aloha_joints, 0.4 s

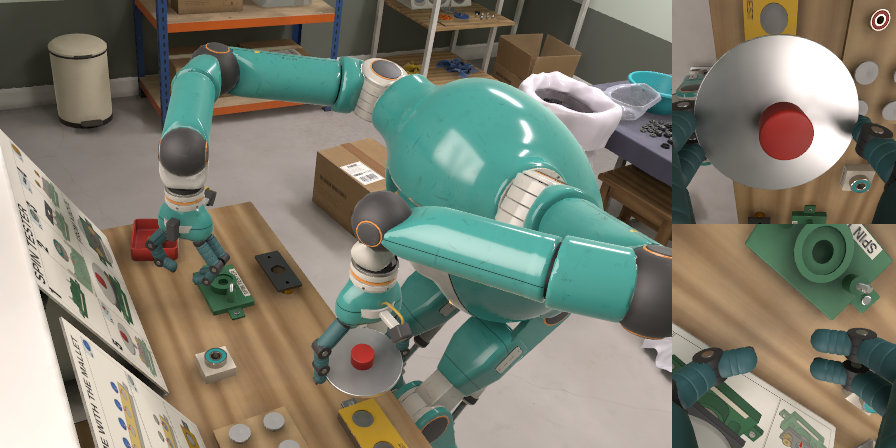R joints 125 48 -81 88 97 -88 -66, 555 -52 71, 0 0 -100, -69 73 0, 36, tips 0 -27 129, 12 26 131, -12 26 131. L joints 149 97 -106 128 -72 83 58, 414 273 127, 0 0 -100, 100 0 0, 93, tips 0 58 146, 12 -54 147, -12 -50 147. Torso joints 291. Base. Camera 804 803 797, -43 -70 -56, -88 46 10
[2.607, 1.687, -1.848, 2.241, -1.256, 1.456, 1.009, 0.74, 0.000, 0.058, 0.146, 0.012, -0.054, 0.147, -0.012, -0.050, 0.147, 2.179, 0.835, -1.407, 1.542, 1.700, -1.529, -1.144, 0.29, 0.000, -0.027, 0.129, 0.012, 0.026, 0.131, -0.012, 0.026, 0.131, 0.291, 0.000, 0.000, 0.000]

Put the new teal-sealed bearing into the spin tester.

[2.609, 1.689, -1.847, 2.242, -1.254, 1.458, 1.009, 0.62, 0.000, 0.042, 0.146, 0.012, -0.039, 0.149, -0.012, -0.044, 0.147, 2.221, 0.549, -1.388, 1.303, 1.681, -1.551, -1.650, 0.29, 0.000, -0.027, 0.129, 0.012, 0.026, 0.131, -0.012, 0.026, 0.131, 0.291, 0.000, 0.000, 0.000]
